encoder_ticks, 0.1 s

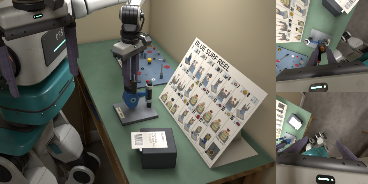R joints 162 62 -108 117 142 -115 101, 243 -278 405, 0 0 -100, -63 -78 0, 128. L joints 98 43 -89 127 99 -92 55, 338 143 155, 0 1 -100, -49 -87 0, 31. Torso joints 324. Base. Camera 552 -786 757, -16 81 -56, 98 20 1
3893,2753,816,3375,3666,738,3193,128,3160,2536,1038,3491,3170,999,2672,31,324,0,0,2048

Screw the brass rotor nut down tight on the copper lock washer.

3894,2753,816,3375,3667,738,3193,128,3179,2534,1056,3485,3199,982,2671,37,324,0,0,2048
